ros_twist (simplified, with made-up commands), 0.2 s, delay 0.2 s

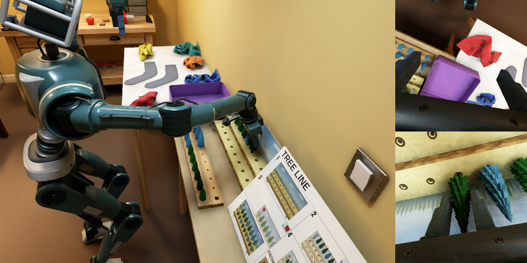R 655 -339 96, 34 -6 -94, 21 98 2, 28. L 269 103 446, 0 0 -100, 0 100 0, 110. Base. Camera 86 -974 758, 35 71 -61, 90 -42 3

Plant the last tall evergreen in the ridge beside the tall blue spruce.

right_twist: {linear: {x: 0.000, y: -0.002, z: -0.007}, angular: {x: 0.00, y: 0.00, z: 0.00}}
right_gripper: {position: 0.025}
left_twist: {linear: {x: 0.000, y: 0.000, z: 0.000}, angular: {x: 0.00, y: 0.00, z: 0.00}}
left_gripper: {position: 0.110}
cmd_vel: {linear: {x: 0.000, y: 0.000}, angular: {z: 0.00}}
